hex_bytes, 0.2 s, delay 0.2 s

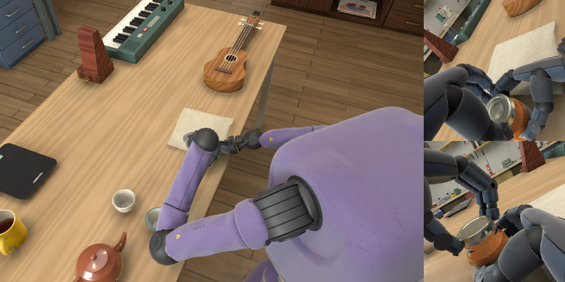R -18 937 697, -64 36 -68, -73 -1 69, 52, tips 17 7 106, 26 75 106, 7 75 106. L -22 889 694, -1 100 0, 42 1 -91, 42, tips 17 -11 106, 26 -69 107, 7 -69 107. Camera 962, 2 77 64, 100 -3 0

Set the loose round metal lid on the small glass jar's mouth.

7FF8007FE7FF8008008C6800800800800800800800800800807800805805808C52AB6800800800800800800800800800
